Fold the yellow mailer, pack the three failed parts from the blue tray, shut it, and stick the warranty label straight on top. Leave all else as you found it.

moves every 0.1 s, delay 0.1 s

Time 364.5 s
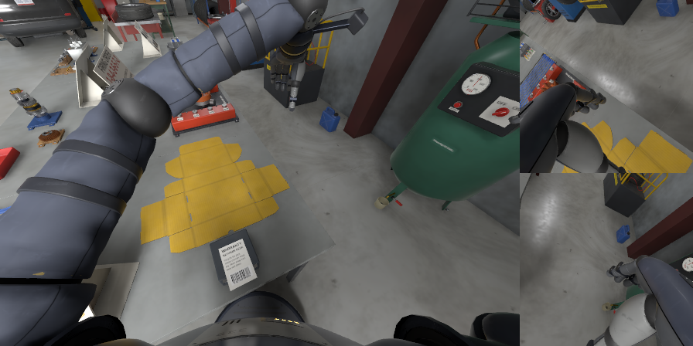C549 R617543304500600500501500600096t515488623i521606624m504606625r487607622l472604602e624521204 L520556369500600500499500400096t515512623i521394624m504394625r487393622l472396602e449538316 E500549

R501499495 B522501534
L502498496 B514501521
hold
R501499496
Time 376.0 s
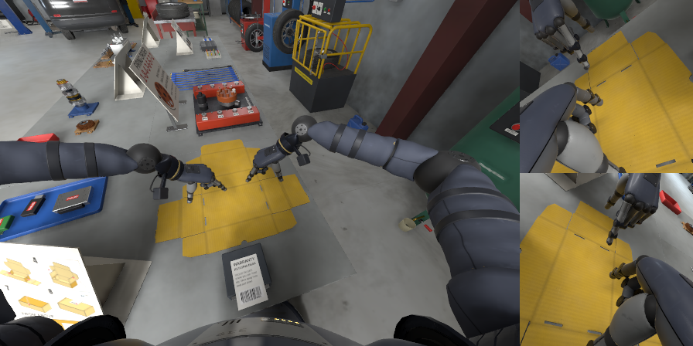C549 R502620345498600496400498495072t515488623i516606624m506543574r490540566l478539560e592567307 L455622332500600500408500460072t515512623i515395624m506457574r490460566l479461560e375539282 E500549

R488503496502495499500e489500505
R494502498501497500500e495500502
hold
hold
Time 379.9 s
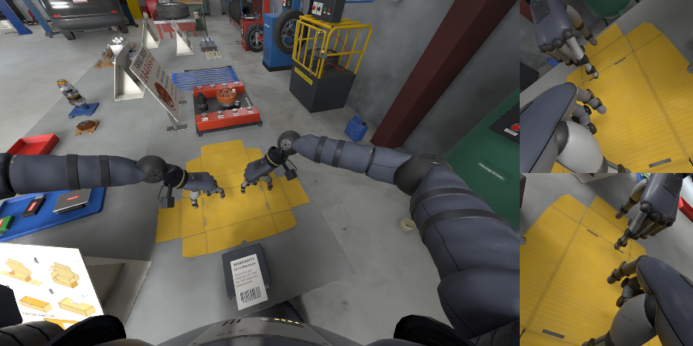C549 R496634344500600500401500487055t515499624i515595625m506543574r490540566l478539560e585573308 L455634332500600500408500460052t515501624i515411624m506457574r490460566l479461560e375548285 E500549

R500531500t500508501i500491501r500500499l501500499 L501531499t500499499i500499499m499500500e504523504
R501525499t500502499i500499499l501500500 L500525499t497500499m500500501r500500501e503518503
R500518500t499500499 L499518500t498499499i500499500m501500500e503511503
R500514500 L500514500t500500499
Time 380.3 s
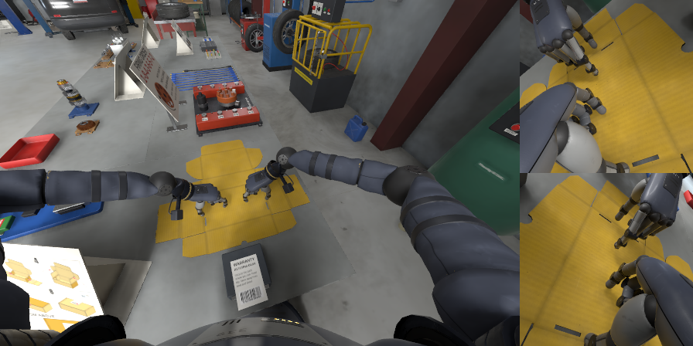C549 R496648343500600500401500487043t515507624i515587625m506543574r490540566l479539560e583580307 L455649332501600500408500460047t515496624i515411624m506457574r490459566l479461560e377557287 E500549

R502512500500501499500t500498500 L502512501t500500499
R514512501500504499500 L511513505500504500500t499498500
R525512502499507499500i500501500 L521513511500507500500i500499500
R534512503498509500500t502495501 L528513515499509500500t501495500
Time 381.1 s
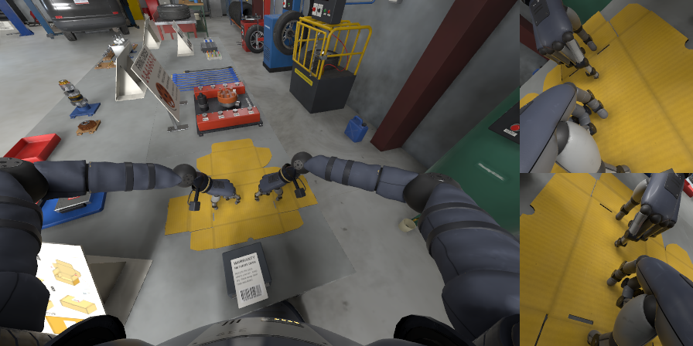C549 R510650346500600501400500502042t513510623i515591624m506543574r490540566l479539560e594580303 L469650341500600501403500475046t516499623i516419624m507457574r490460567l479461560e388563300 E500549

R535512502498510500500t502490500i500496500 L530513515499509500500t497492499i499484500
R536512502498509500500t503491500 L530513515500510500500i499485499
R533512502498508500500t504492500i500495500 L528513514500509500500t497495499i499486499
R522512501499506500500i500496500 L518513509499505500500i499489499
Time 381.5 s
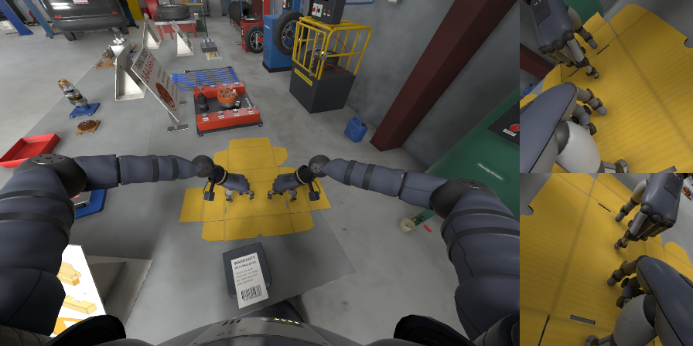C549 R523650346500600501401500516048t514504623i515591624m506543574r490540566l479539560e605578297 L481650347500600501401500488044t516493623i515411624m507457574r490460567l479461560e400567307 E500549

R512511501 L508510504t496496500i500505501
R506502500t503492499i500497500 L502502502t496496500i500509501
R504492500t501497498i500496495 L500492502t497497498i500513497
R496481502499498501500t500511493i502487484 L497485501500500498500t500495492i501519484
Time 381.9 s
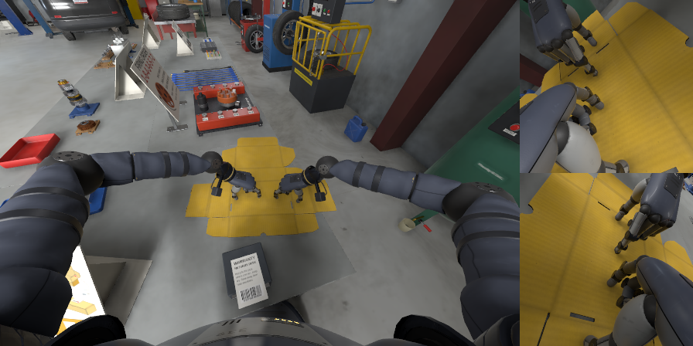C549 R528650345501600500402501521052t516500623i514590624m506543574r490540566l479539560e608577294 L486650348499600500400499492048t515493623i515404624m507457574r490460567l479461560e404568308 E500549

R487473503500495501500t499517485 L493480498500498498500t502493484
R483473502500494500500t500523493i501490499m500500499r500500499l500500499e492488511 L489481497500497499500t502494486i500503492
R486476504500495500500t498500497i499502499m500500501r500500501l500500499e493487510 L487484500500497499500t501498492i501500497
R505488511500500501500t499500497i499501499m500500501l500501500 L484485508500497498500t500497501i501504499r500500499
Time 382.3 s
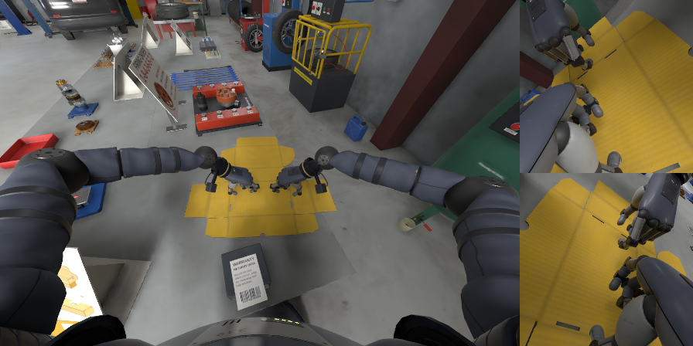C549 R523640346500600500401500515029t517516612i516576610m506543574r490540566l479539560e606573296 L482643348501600500401501490030t516485609i516422609m507457574r490460567l479461560e399563306 E500549

R524500519500505503500t500507496i502491492m500500498r500501499l500500499 L481486515500497498500t500488500i502514494m500500497r500500497l500500498
R530503524501506504500t500497498i501501497m501500500r500501500l500500501 L479492522501497497500t500496499i500502500m499500500r500500499l500500499
R526500527501504504500t500501499i500497497l500499500 L477498528501497496500t500502497i499496500m500500501r500500501l500500501
R522500530501503504500t500495497i499506500m500500501r500500501l500500501 L474502531501496496500t500507499m500500502l500500501
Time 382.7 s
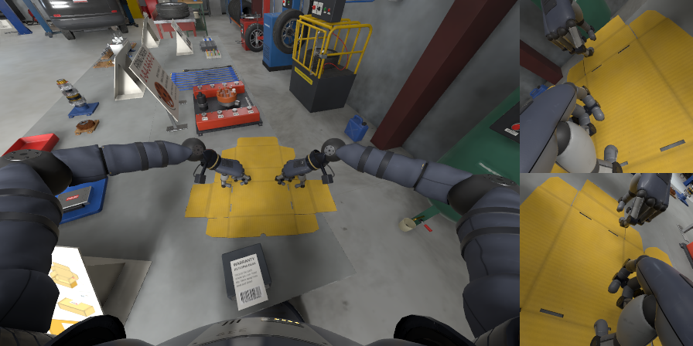C549 R530638353496600501402496519022t516521610i517571607m506543573r490540565l478539559e608573294 L475637353504600501401504485018t516477608i517430606m506457573r490460565l479461558e394563302 E500549

R522502532501503504500 L474503532501496496500
R524503532501503504500 L475503532501497496500i500499500
R526502532501503504500t500500499 L477503532501497496500
R526502531501503504500e487504509 L476502532501497496500
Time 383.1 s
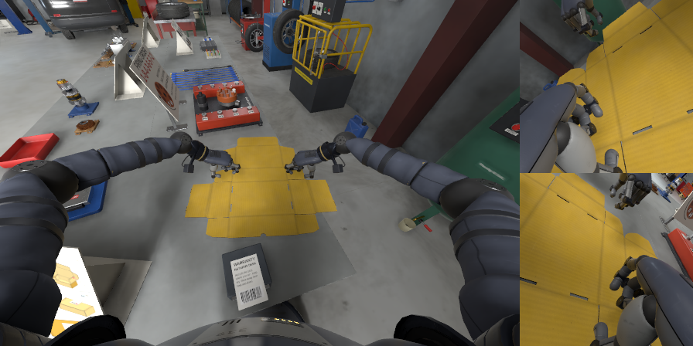C549 R540638366490599502403490523029t516516607i516577607m506543574r490540566l478539560e606576295 L464638367511599503403511480029t516484607i516423607m506457574r490460566l479461560e394568301 E500549

R523502530501504503500e485502510 L477502530501497496500
R513501519e489502507 L485502519
R504501506e496501502 L495501506500499500500
R501500499501500500500e501500500
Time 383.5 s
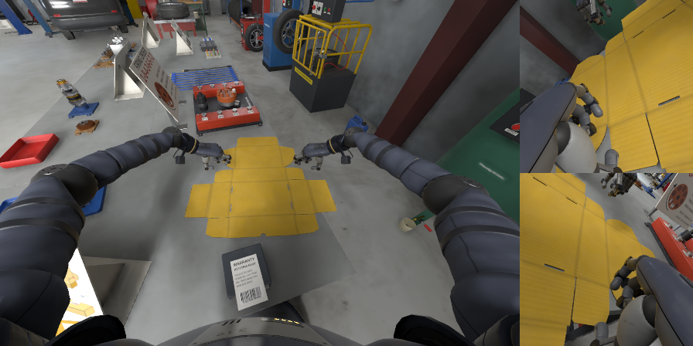C549 R549639377485599504405485527029t516517607i516577607m506543574r490540566l478539560e600578298 L456639379516599504404516476029t516484607i516423607m506457574r490460566l479461560e399573304 E500549

hold
hold
hold
Le500493502
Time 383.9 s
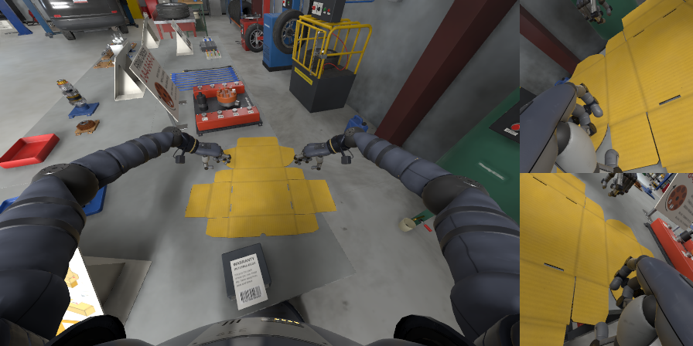C549 R549639378485599504405485527029t516517607i516577607m506543574r490540566l478539560e600578298 L455639379515599504404516476029t516484607i516423607m506457574r490460566l479461559e399573304 E500549

Le501486504
Le502484505
Le503484505
Le504484505
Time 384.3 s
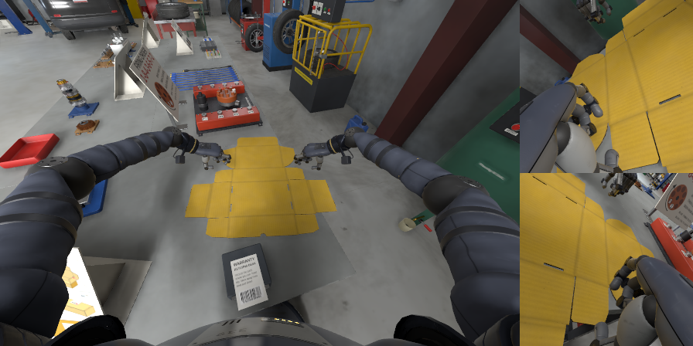C549 R549639378485599504405485527029t516517607i516577607m506543574r490540566l478539560e600578298 L455639379515599504404516476029t516484607i516423607m506457574r490460566l479461559e400568305 E500549

Le505484505
Le506486506
R500500500 L500500500e506488505
Le506490505
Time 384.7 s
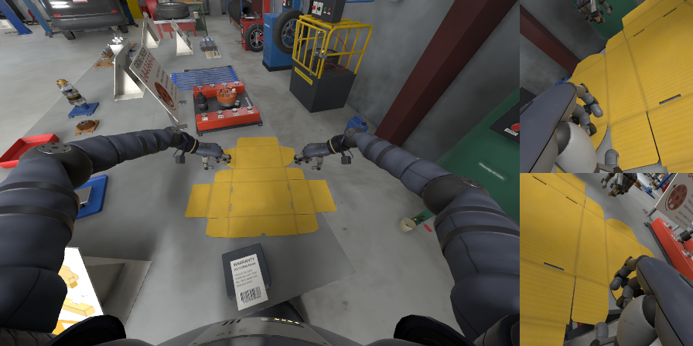C549 R549639377485599504405485527029t516517607i516577607m506543574r490540566l478539560e600578298 L455639379515599504404516476029t516484607i516423607m506457574r490460566l479461559e402561308 E500549

hold
hold
hold
R496515504500498500500 L495517497500498500500
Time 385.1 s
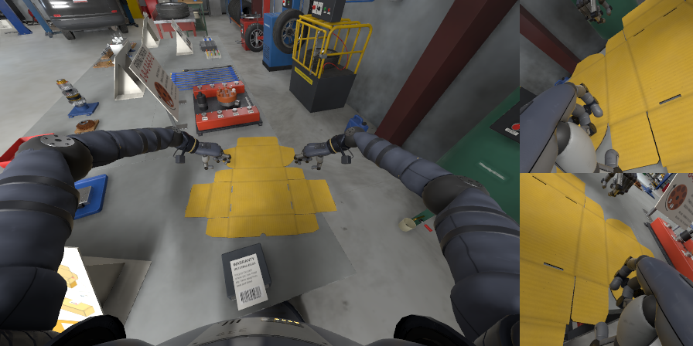C549 R549639378485599504405485527029t516517607i516577607m506543574r490540566l478539560e600578298 L455639379515599504404516476029t516484607i516423607m506457574r490460566l479461559e403558309 E500549

R492530508500496500500 L492532494500496500500
R491532507499496500500 L492534495500496500500
R494524505500498500500 L494525498
R497517501 L498517498500499500500
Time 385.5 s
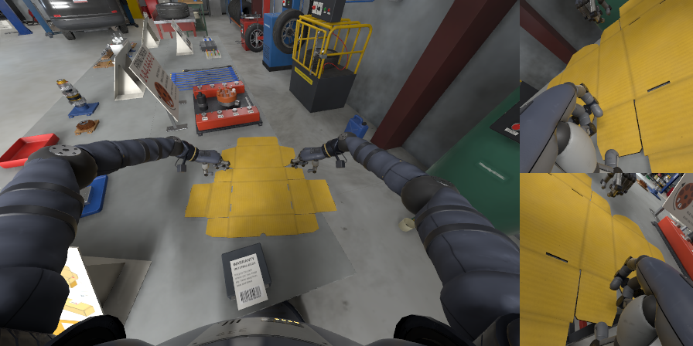C549 R547648380485599503404485523029t516517607i516577607m506543574r490540566l478539560e591583302 L453649378515599504405516472029t516484607i516423607m506457574r490460566l479461559e403565308 E500549

R500513499 L501512498
L501506500
R500502500
hold
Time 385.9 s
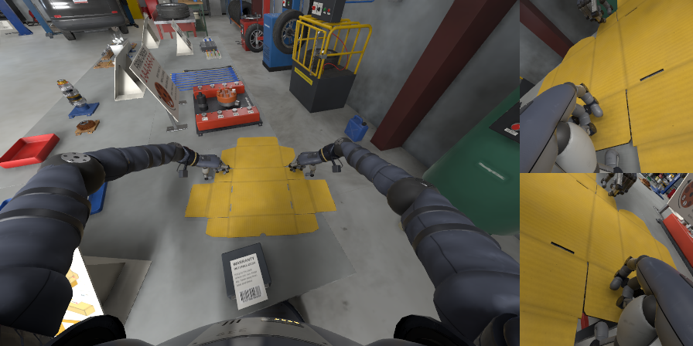C549 R546654381485599504404484523029t516517607i516577607m506543574r490540566l478539560e586586304 L452654378515599505406516471029t516484607i516423607m506457574r490460566l479461559e404568308 E500549

hold
R501501501
hold
hold
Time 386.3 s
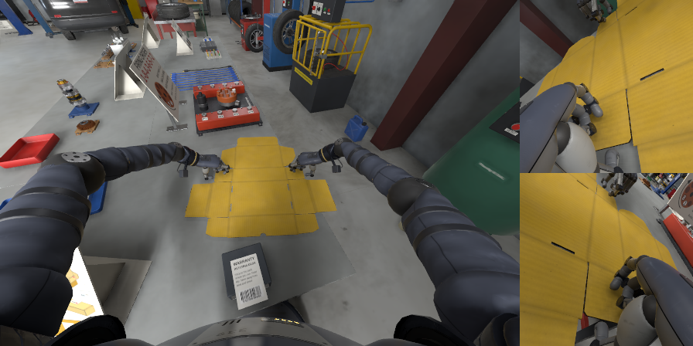C549 R546654381485599504404484523029t516517607i516577607m506543574r490540566l478539560e587586303 L452653378515599505406515471029t516483607i516423607m506457574r490460566l479461559e404568308 E500549

hold
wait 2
R499501502
Lt499500500
hold
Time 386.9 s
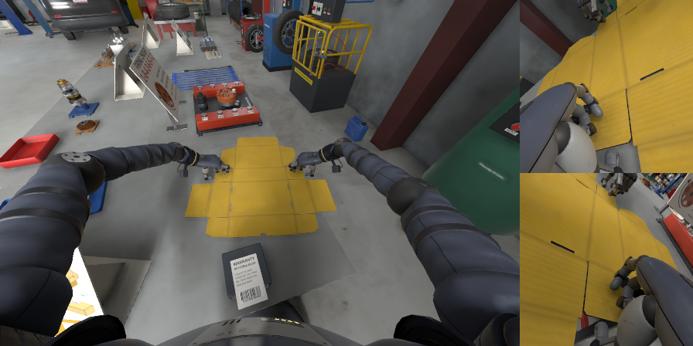C549 R546654381485599504404484523029t516517607i516577607m506543574r490540566l478539560e586586304 L452653378514599505406515471029t516483607i516423607m506457574r490460566l479461559e404568308 E500549

hold
R499500502500499500500 L502503499500500499500
R498499502 L503502499
R495499501 L505502500
R493500500 L508502500t500501500
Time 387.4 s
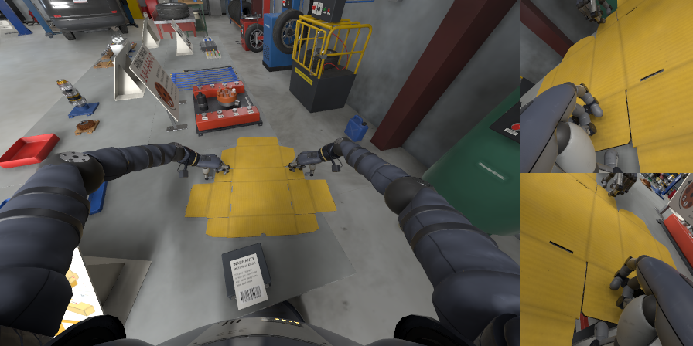C549 R545654381485599504404484522029t516517607i516577607m506543574r490540566l478539560e585585304 L453653378515599505406516471029t515483607i516423607m506457574r490460566l479461559e404568308 E500549

R492501500 L510501500
R491500500 L510500500
R490495500 L510496500t502499499
R490490500t501502499e505493501 L510491500t502497499
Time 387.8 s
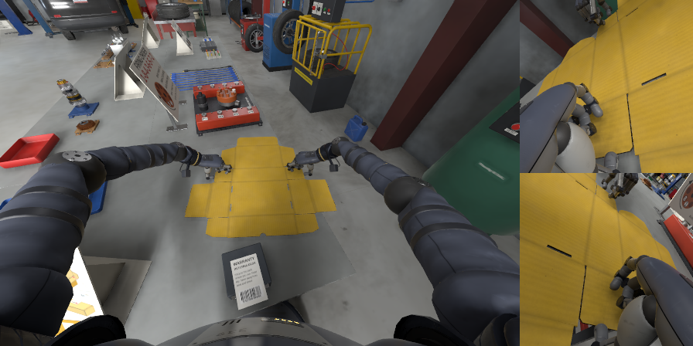C549 R544653381485599504404485522031t515515607i516577607m506543574r490540566l478539560e585585304 L455653378514599505406515471032t514486607i516423607m506457574r490460566l479461559e405568309 E500549

R489485500t502504498 L511485500
R488482499 L513481499t503494497
R484481498t503507497 L516480498
R481481498 L519481499t503492496
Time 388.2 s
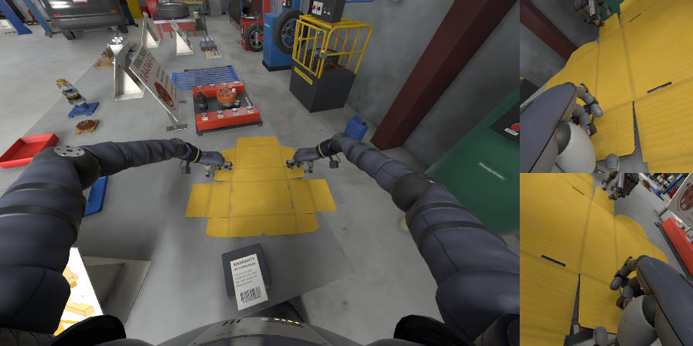C549 R542648381486599504404485522033t514512609i516577607m506543574r490540566l478539560e588582304 L456648378514599505406515471033t514488609i516423607m506457574r490460566l479461559e403564308 E500549

R477483498t503508496 L524482499
R474488498t502503499i500496500 L527486500t502496499i500504500
R471496500499500503500t501500501i501488501 L530495502499500497500t501500500i501512500
R470503502500500505500t501497502 L530503504500500495500t501503501
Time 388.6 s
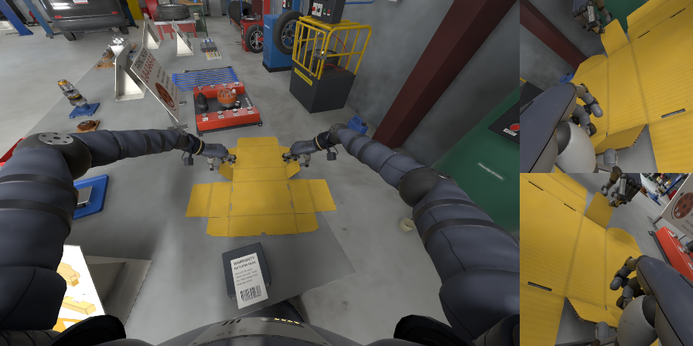C549 R536638382486599504404485522027t515518606i516576607m506543574r490540566l478539560e590578306 L462638380515599506406516471027t515482606i516423607m506457574r490460566l479461559e404557311 E500549

R467509502500500506500t501505499i500499499r500500499l501500499 L532509504501500494500t501496500i500501499m500500499r500500499
R467516502500500507500t502516497i501493496m500500498r500500497l501500498e487512502 L533516503501500493500t502485497i501506496m500500497r500500497l500499498
R470523501500499508500t503524493i503485491m500500497l501500497e487515500 L531522504501501492500t503477494i503514492l500500497
R474521501501500508500t503524491i504479489m500500497r500500497 L527518505502500492500t503475491i504520490m500500497r500500497l501500497
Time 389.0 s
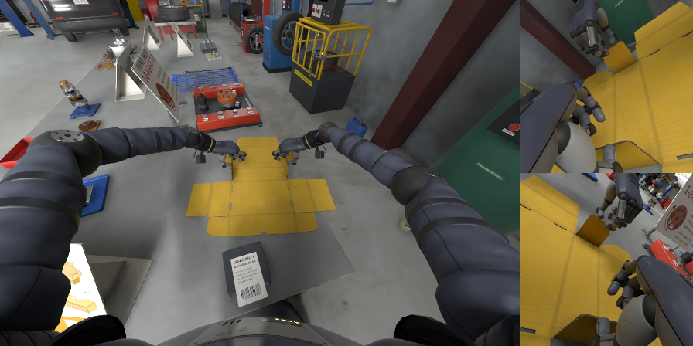C549 R523636382479598506405478522017t516524605i517568607m506543574r490541565l479539559e586580308 L475637380521597508407523471018t516477605i517432606m506457573r490460565l479461559e408559313 E500549

R477513497502500508500t502515495i502488495m500500497r500500497l501500497 L523512499503500493500t502485495i502511495m500500497r500500497l501499498
R482514494502500507500t501507499i500495501m500500497r500500497 L518513496503500493500t501493499i500505501m500500497r500500497l501499498
R487518496502500506500t499488506i497510507m500500504r500500502l500500502 L513518498502500494500t500512505i498490508m500500504r500500502l500500502
R491519500501500505500t500488505i498511506r500501504l500500502 L509520501501500495500i498490506r500500502l500500502
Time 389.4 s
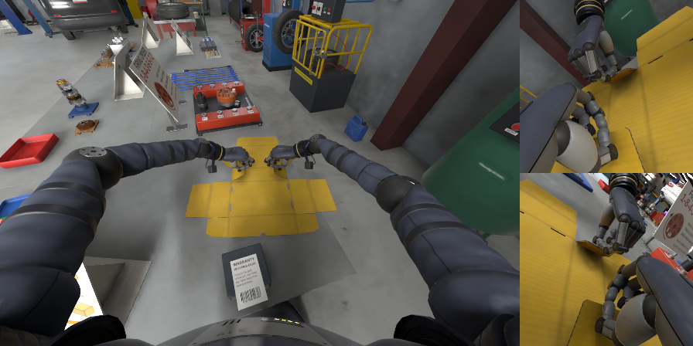C549 R513644381468595507408467521000t518541601i520554602m506543570r490540562l479539556e580587306 L485643380532594510410533472000t518458601i520446601m506456569r490460562l479460556e413570312 E500549

R496514501l500499503 L505513501501500497500t499512504
Rt500493502r500500502l500500502 L501505499t499507503i499496501r500500502l500500502
R501500499 Lt499504502
Rt500496501 Lt500503502
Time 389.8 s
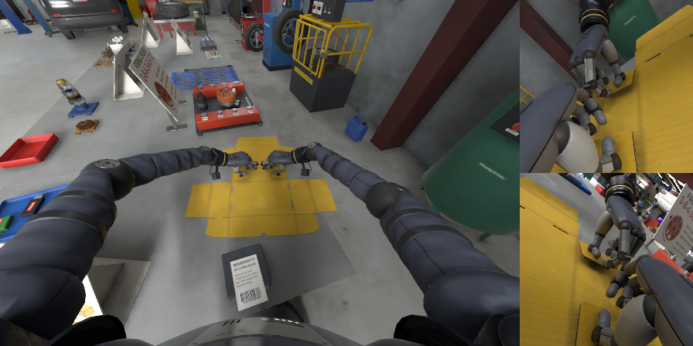C549 R510649380464593508409463520009t518530606i518564608m506543574r490541565l479539559e576591304 L488649379536593511412538473009t517470606i518436607m506457574r490460564l479460558e415576310 E500549

Lt500502501r500500501
Rt500499500 L500501501
hold
Lt500500499
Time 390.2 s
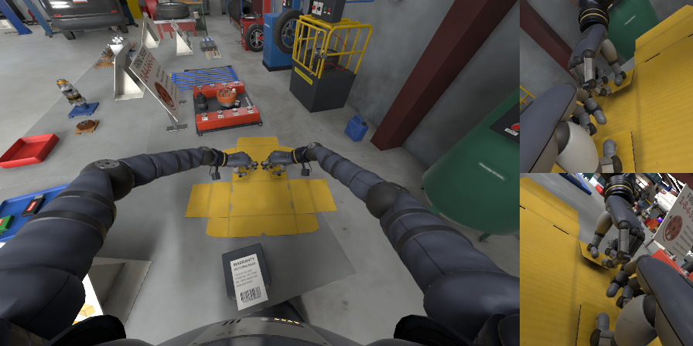C549 R510649380464593508409463520012t518527607i518565608m506543574r490540566l479539559e576591304 L488649379536593511412538473011t517473607i518435608m506457574r491460566l479460559e415576310 E500549

Rt500501500
hold
Rt500501500 Lt500499500
R500500499
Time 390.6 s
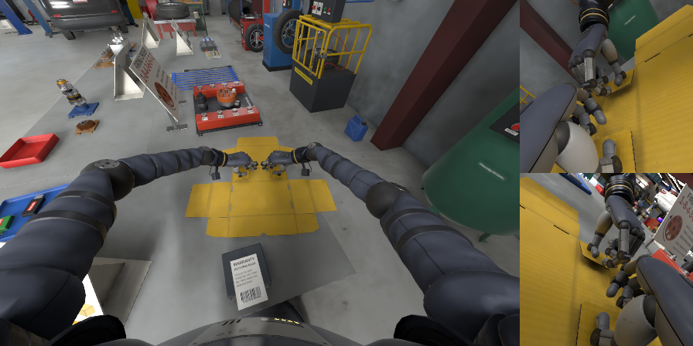C549 R511649380464593508409463520011t518528607i518565608m506543574r490540566l479539559e576591304 L488649379536593511411538473011t517472606i518435608m506457574r491460566l479460559e415576310 E500549

Rt500501500 Lt500499500
Lt500499500
Rt500501500 Lt500499500
hold
Lt501498500
Rt500501499
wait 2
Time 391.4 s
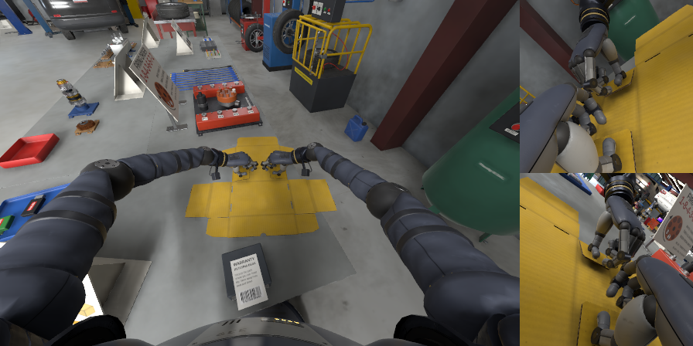C549 R511649380464593508409463520010t518529606i518565608m506543574r490540566l479539559e577591304 L488649379536593511411538473009t518470607i518435608m506457574r491460566l479460559e415576310 E500549

hold
Lt500500499
hold
hold
Rt500500501
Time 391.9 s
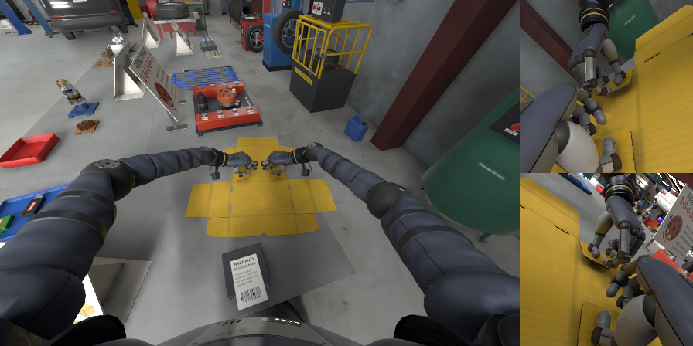C549 R511649380464593508409463520010t517530606i518565608m506543574r490540566l479539559e577591304 L488649379536593511411538473009t518470606i518435608m506457574r491460566l479460559e415576310 E500549

hold
hold
hold
R504489501500500498500t499491501i499508500 L496489500499500502500t499510501i499492500
R512469501499500493500t497485502i498513500 L488469500498500507500t497517502i498487500
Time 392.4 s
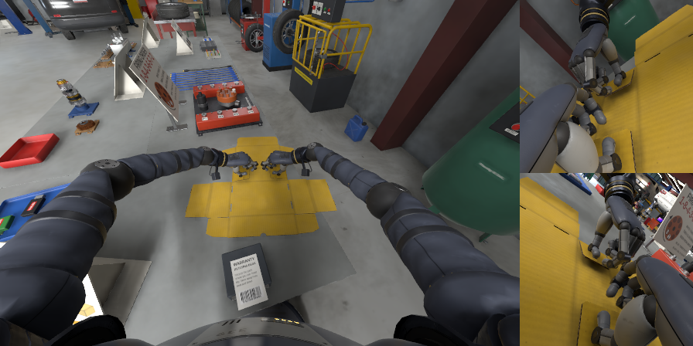C549 R511649380465593508409464520010t517529607i518565608m506543575r490540566l479539559e577591304 L488649379536593511411537473009t518470606i518435608m506457574r491460566l479460559e415576310 E500549

R521457500498500491500t496484502e529467505 L479458498497500510500t497516502
R528459495498499491500t498493500 L472459492497501509500t499506500e482449500
R534469488498498492500t501499499 L467469485497502507500
R538480480498496494500t502502498 L463480477498504506500t501497499
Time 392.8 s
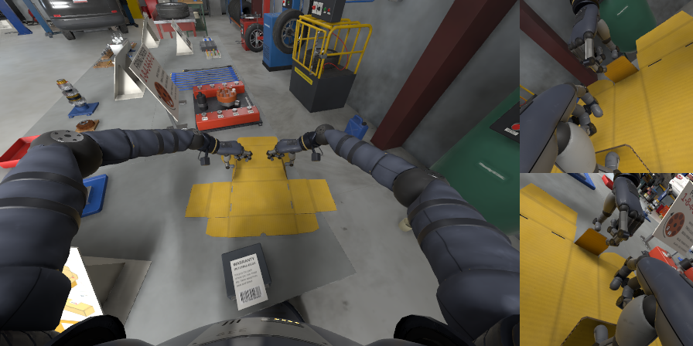C549 R521632379477597506405476520031t514514608i516577608m506543575r490540566l479539559e588579305 L477632377524597508407525472031t515486607i516423608m506457574r491460566l479460559e408557311 E500549

R541489475499495495500 L461489470498505505500
R543494473499495496500e535490479 L461494468498505504500
R544500473499495497500e531492479 L460500469499505503500
R544507475499495498500 L459507471499505502500e468503474
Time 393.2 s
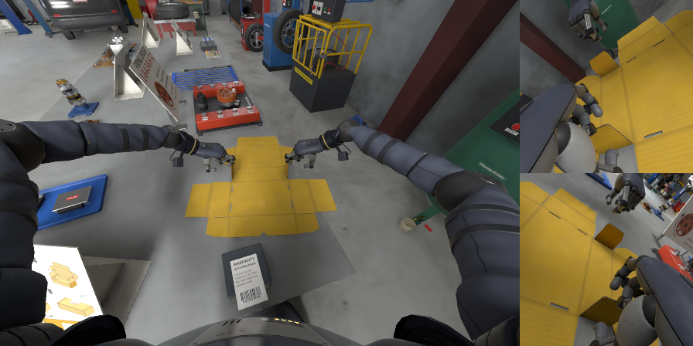C549 R539628368484599503402483514030t516516607i516578608m506543575r490540566l479539559e603574297 L460628365517598504404518478029t516483607i516422608m506457574r491460566l479460559e394546303 E500549

R543513477499495499500 L458513473499505501500e471510475
R544516478499496500500 L458517474499504501500e474512475
R541520480499496500500 L461521476500504501500e476517475
R536525483500497500500 L467525479500503500500e483519479
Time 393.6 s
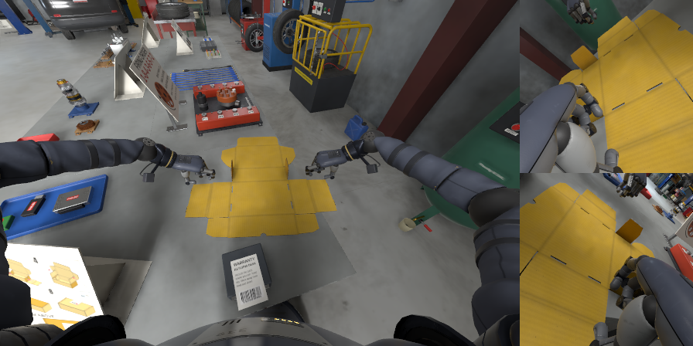C549 R559634357485599501402484508030t516516607i516578608m506543575r490540566l479539559e614574287 L442634353516599503403516484029t516483607i516422608m506457574r491460566l479460559e381549292 E500549

R527532487500498500500 L474532484499502500500e492519489
R518540492 L483539490499502500500
R509534496499499500500 L491534495
R503517498 L497518499
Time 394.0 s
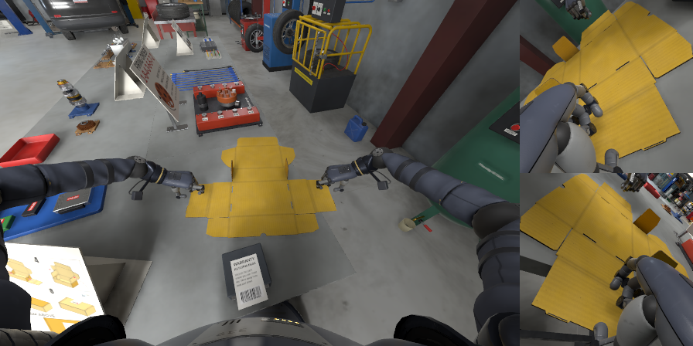C549 R569649352484599501401484506030t516516607i516578608m506543575r490540566l479539559e617579282 L432649347516599502402516487029t516483607i516422608m506457574r491460566l479460559e377559287 E500549

R501503499
L501499499
hold
R500500501
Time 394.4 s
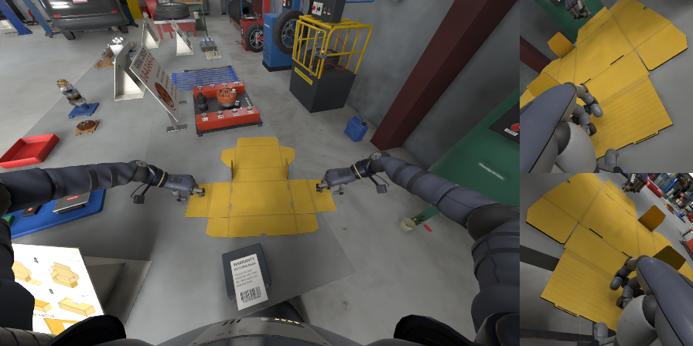C549 R569651352484599500401484505030t516516607i516578608m506543575r490540566l479539559e615581282 L432652347516599502402516487029t516483607i516422608m506457574r491460566l479460559e378561288 E500549

R500501501 L500501500
R499505500 L501506500
R498509499 L502510501
R495507500 L505507501
